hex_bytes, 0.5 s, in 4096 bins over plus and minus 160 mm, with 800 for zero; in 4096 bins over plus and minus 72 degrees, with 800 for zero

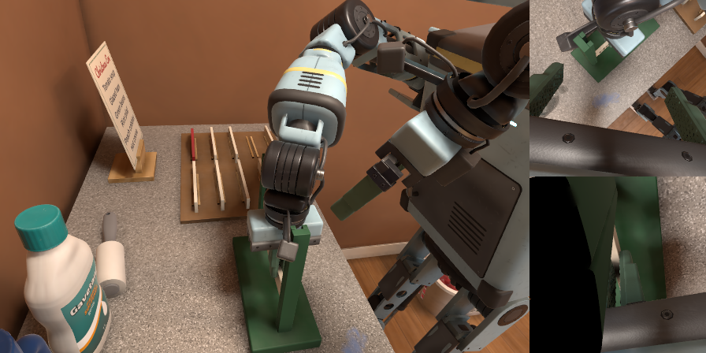R 56 453 389, 1 100 0, -98 1 -20, 7. L 144 226 328, -34 88 32, 68 -1 73, 110. Base. Camera 550, 4 56 83, 100 -7 0

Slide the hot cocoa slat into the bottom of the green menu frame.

80A800A55800800800FF4800800800800800800000800800800
